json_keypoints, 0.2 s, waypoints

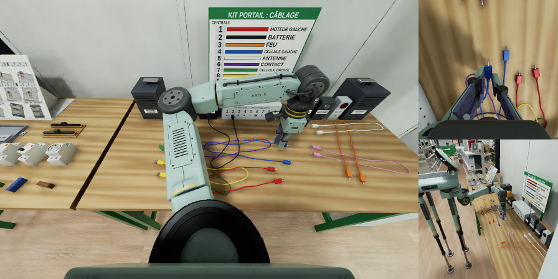R 579 -285 75, -1 -9 -100, -99 16 0, 14. Base. Head 0 50. Camera 233 0 507, 64 0 -77, 0 -100 0
{"arm": {"points": [581.0, -273.9, 194.0, 595.9, -287.4, 74.5, 562.6, -282.1, 74.5]}, "base": [0.0, 0.0, 0.000], "head": [0.001, 0.878]}

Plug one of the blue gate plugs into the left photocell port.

{"arm": {"points": [589.5, -234.4, 220.9, 599.7, -245.2, 101.4, 579.7, -245.3, 101.4]}}
